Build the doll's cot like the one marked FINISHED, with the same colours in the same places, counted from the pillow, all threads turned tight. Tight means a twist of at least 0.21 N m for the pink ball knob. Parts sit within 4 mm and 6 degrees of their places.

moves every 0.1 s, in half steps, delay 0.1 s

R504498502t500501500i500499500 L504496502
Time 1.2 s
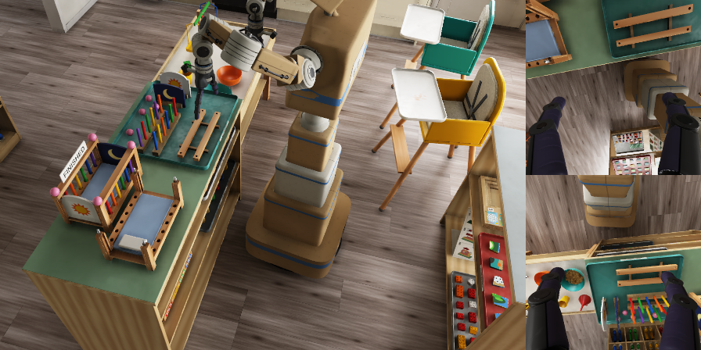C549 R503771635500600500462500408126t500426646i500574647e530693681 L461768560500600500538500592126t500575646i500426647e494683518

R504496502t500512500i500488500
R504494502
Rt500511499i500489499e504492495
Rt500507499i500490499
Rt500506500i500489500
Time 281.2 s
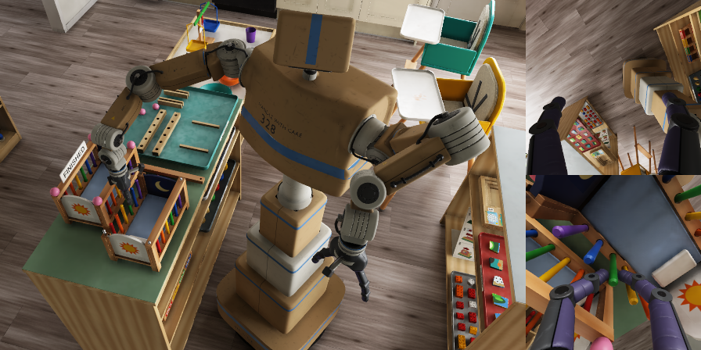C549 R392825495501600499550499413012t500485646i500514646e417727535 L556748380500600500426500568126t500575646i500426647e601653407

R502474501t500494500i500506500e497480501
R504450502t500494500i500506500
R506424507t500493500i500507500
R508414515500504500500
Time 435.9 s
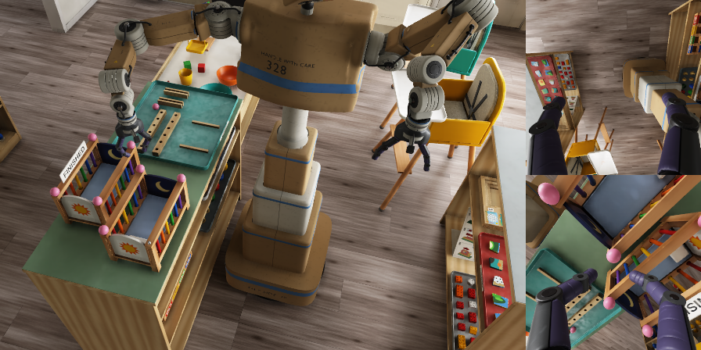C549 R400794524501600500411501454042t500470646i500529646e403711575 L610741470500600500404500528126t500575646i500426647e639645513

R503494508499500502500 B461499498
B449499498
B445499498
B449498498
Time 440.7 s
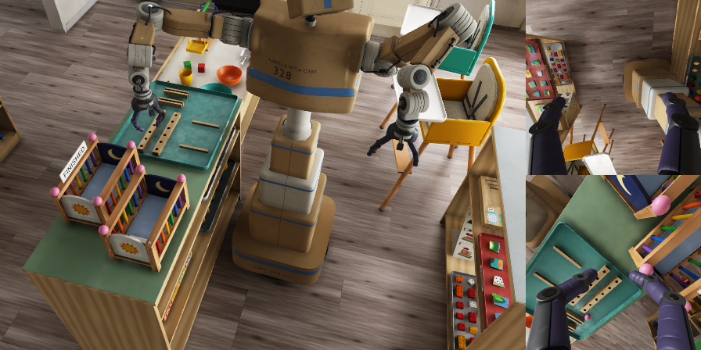C549 R407793556500600500411500455042t500470646i500529646e412714607 L617769499500600500404500528126t500575646i500426647e646673543

R505500503500498500500
R508504506500494496500
R515510510499486493500
R522518515497478488500
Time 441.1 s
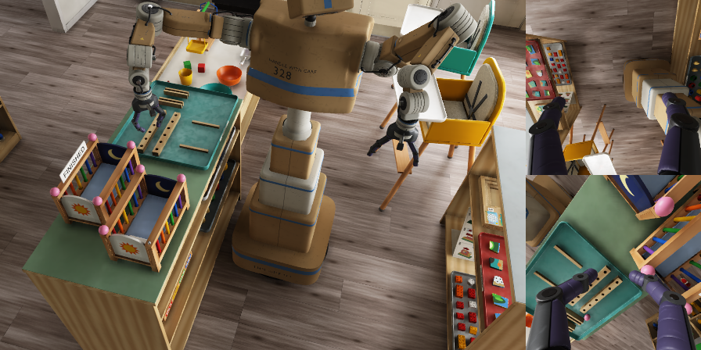C549 R408794556502600500412502452042t500470646i500529646e411714607 L617769499500600500404500528126t500575646i500426647e646673543

R528524520494470484500
R530526525493464481500e492530525
R536528531491456478500e492540531
R538526536487452476500e493542539
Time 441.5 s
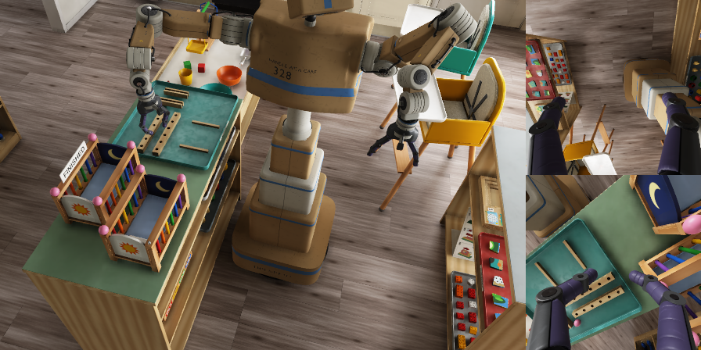C549 R414799560513599498426509434042t500470646i500529646e410719612 L617769499500600500404500528126t500575646i500426647e646673543

R538526542483448476500e494540550
R535522548477446478500
R532516555472442480500
R525506559466440484500
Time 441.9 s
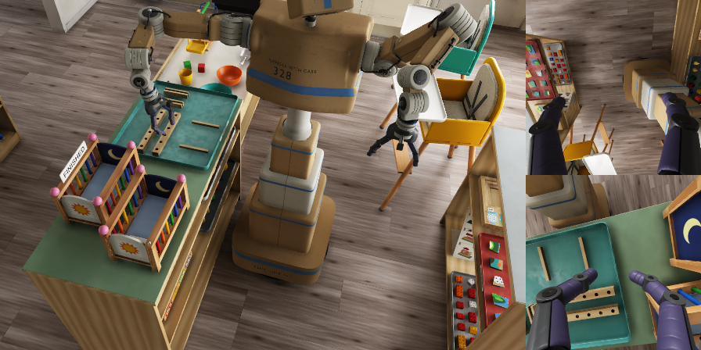C549 R421805569531595494457508410042t500470646i500529646e409727622 L617769499500600500404500528126t500575646i500426647e646673543

R520502565461438488500
R512500577456442495500e527512601
R504498588451446505500e543492620
R489492597451450519500e556474624
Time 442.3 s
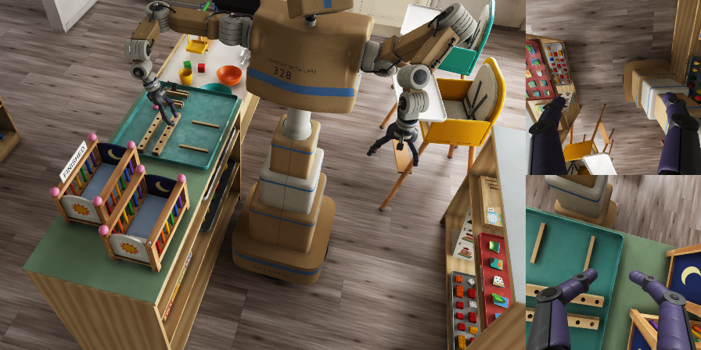C549 R424806582542589482497481402042t500470646i500529646e413731641 L617769499500600500404500528126t500575646i500426647e646673542

R475490599459450529500e560462602
R457494595473448534500
R442500590483446536500
R435502591490444535500
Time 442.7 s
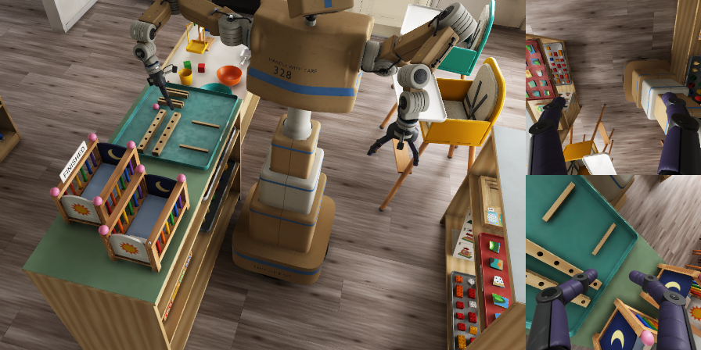C549 R418805602532590472537461416042t500470646i500529646e424725662 L617769499500600500404500528126t500575646i500426647e646673542

R437498596494444535500
R443490597500444533500
R449484598502444532500e523468517
R452480597506444529500e520472514
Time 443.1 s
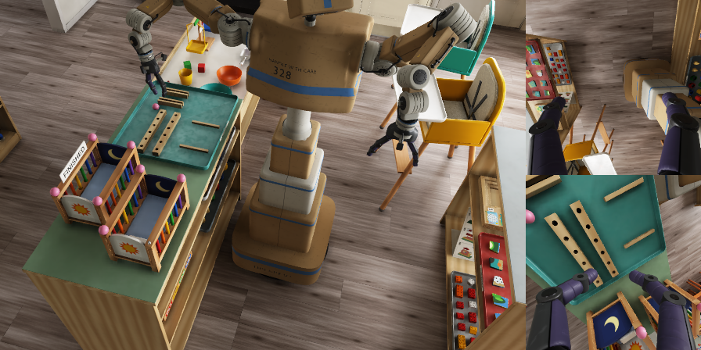C549 R404804621520596479574471440042t500470646i500529646e429718667 L617769499500600500404500528126t500575646i500426647e646673542

R459478591508448526500e519474511
R463474587509450522500e518472509
R468472580510454520500e517472506
R474470574510458516500e515474505
